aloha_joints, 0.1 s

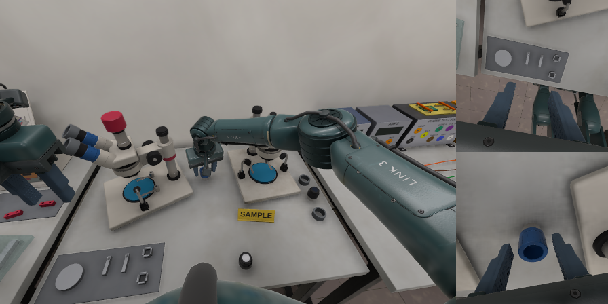R joints 84 0 -110 52 -92 60 41, 596 17 804, 23 6 -97, -26 96 0, 52. L joints 131 66 -114 126 112 -92 56, 340 261 1041, 0 -1 -100, -2 -100 1, 44. Torso joints 366. Base. Camera 113 -10 1303, 75 -9 -65, -12 -99 0
[2.292, 1.152, -1.985, 2.207, 1.947, -1.606, 0.982, 0.40, 1.470, -0.006, -1.923, 0.910, -1.599, 1.044, 0.715, 0.47, 0.366, 0.000, 0.000, 0.000]

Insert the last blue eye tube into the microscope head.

[2.292, 1.152, -1.985, 2.207, 1.947, -1.606, 0.982, 0.40, 1.451, -0.019, -1.925, 0.878, -1.603, 1.031, 0.701, 0.47, 0.366, 0.000, 0.000, 0.000]
